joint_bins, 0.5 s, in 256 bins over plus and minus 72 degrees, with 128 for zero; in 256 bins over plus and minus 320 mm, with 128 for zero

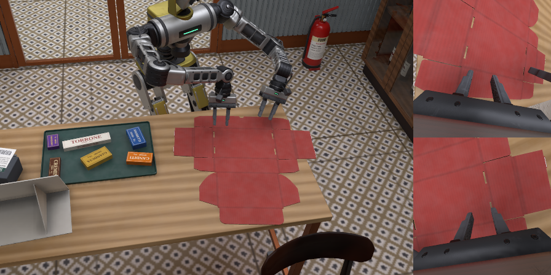R joints 99 19 -107 103 -104 85 120, 459 -74 66, 31 -22 -93, -57 -82 0, 40. L joints 51 36 -44 93 74 -78 -170, 526 117 63, 23 -53 -82, -54 -77 34, 40. Torso joints 321. Base. Camera 1503 -979 1377, -55 44 -71, 58 81 5

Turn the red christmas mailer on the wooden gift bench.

128 128 128 128 128 128 128 93 148 109 109 111 103 116 131 93 128 128 128 128
